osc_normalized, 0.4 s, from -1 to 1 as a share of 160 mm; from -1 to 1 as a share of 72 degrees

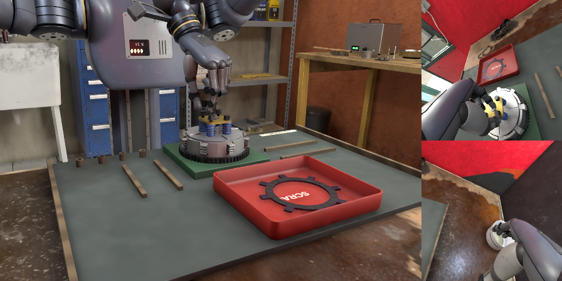R 461 -345 297, 0 0 -100, 92 -39 0, 96, tips 15 -12 123, 21 106 124, 4 106 125, -13 107 122, -28 104 102. L 434 26 118, 0 0 -100, -91 -42 0, 7, tips 15 -31 125, 16 -62 125, 6 -44 74, -10 -40 66, -21 -39 60. Camera 1061 -232 268, -87 38 -31, 40 92 2

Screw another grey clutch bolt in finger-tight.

[0.000, 0.000, 0.000, 0.000, 0.000, 0.000, -1.00, 0.000, 0.000, 0.000, 0.000, 0.000, 0.000, 0.000, 0.000, 0.000, 0.000, 0.000, 0.000, 0.000, 0.000, 0.000, 0.000, -0.001, -0.044, 0.000, 0.000, 0.000, 0.89, -0.004, -0.018, -0.004, 0.000, 0.011, 0.000, 0.000, 0.000, 0.000, 0.000, 0.000, 0.000, 0.000, 0.000, 0.000]
